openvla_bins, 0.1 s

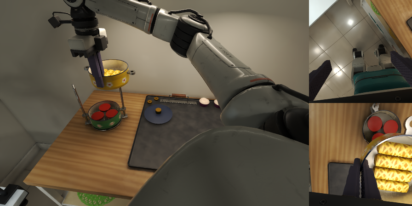R -191 -72 530, 0 78 63, 20 -62 76, 4. L -250 54 70, 0 77 63, 61 -50 62, 128. Base. Head -53 39. Camera 556, 0 -77 -63

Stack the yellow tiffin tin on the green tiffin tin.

125 127 129 128 121 122 0 128 128 128 128 128 128 255 128 128 128 128 128
